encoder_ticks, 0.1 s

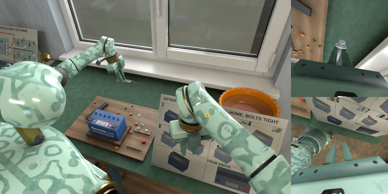R joints 129 64 -91 129 -112 123 -16, 402 -262 228, 0 -1 -100, 63 -77 1, 21. L joints 99 25 -70 40 -130 109 83, 707 264 115, 7 -24 -97, 97 26 0, 15. Torso joints 198. Base. Camera 48 -389 772, 60 46 -66, 55 -83 -8
3519,2776,1008,3513,774,3451,1867,21,3171,2335,1257,2504,573,3290,2994,15,198,0,0,2048

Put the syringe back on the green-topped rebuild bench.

3519,2778,1008,3513,774,3451,1865,21,3171,2336,1257,2508,573,3290,2997,0,198,11,22,2019
